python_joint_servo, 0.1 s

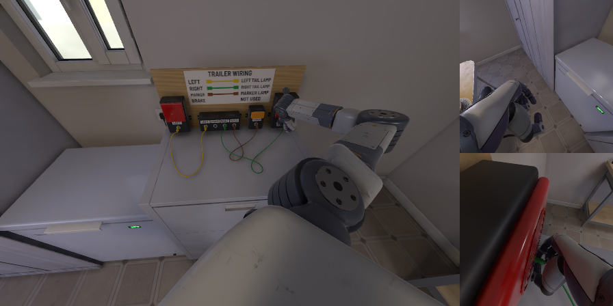R joints 107 108 -120 85 -129 71 -35, 292 -800 37, 49 -24 -84, -76 -59 -28, 0, tips 15 37 104, 19 57 107, 6 45 63, -10 43 56, -22 42 51. L joints 30 84 -21 128 67 -75 86, 471 350 174, 11 -38 -92, -81 -57 14, 10, tips 17 -29 107, 17 -65 108, 7 -44 74, -10 -40 66, -21 -39 60. Torso joints 872. Base. Head -53 46. Camera 95 -62 545, 42 -56 -71, -80 -60 0
right.servo_j([1.868, 1.886, -2.087, 1.491, -2.246, 1.236, -0.617])
right.gripper.move(0.000)
right.move_thumb(0.015, 0.037, 0.104)
right.move_index(0.019, 0.057, 0.107)
right.move_middle(0.006, 0.045, 0.063)
right.move_ring(-0.010, 0.043, 0.056)
right.move_little(-0.022, 0.042, 0.051)
left.servo_j([0.515, 1.473, -0.364, 2.232, 1.166, -1.304, 1.497])
left.gripper.move(0.010)
left.move_thumb(0.017, -0.029, 0.107)
left.move_index(0.017, -0.065, 0.108)
left.move_middle(0.007, -0.044, 0.074)
left.move_ring(-0.010, -0.040, 0.066)
left.move_little(-0.021, -0.039, 0.060)
torso.move(0.872)
base.move(0.000, 0.000, 0.000)
head.move(-0.923, 0.799)

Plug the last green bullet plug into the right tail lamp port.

right.servo_j([1.868, 1.861, -2.096, 1.442, -2.223, 1.189, -0.673])
right.move_thumb(0.021, 0.054, 0.094)
right.move_index(0.023, 0.038, 0.094)
right.move_ring(-0.011, 0.043, 0.056)
left.servo_j([0.531, 1.441, -0.366, 2.230, 1.152, -1.337, 1.494])
left.move_index(0.018, -0.065, 0.108)
